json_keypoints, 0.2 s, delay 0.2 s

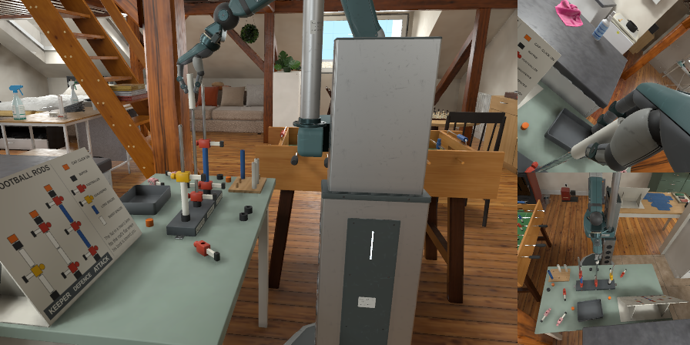R 68 538 417, 0 0 -100, 5 100 0, 11, tips 16 33 124, 22 60 126, 4 58 125. Base. Camera -1102 175 504, 95 13 -28, 13 -99 0
{"arm": {"points": [68.3, 538.1, 537.4, 67.2, 522.9, 417.4, 68.7, 553.9, 417.5], "thumb": [15.7, 32.8, 124.4], "index": [21.7, 60.2, 125.6], "middle": [3.8, 57.6, 124.9]}, "base": [0.0, 0.0, 0.000]}

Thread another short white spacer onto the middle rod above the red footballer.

{"arm": {"points": [68.3, 538.1, 526.9, 67.5, 528.4, 406.9, 68.4, 548.4, 406.9], "thumb": [16.8, 45.0, 120.9], "index": [21.0, 52.0, 123.1], "middle": [4.2, 53.5, 122.9]}}
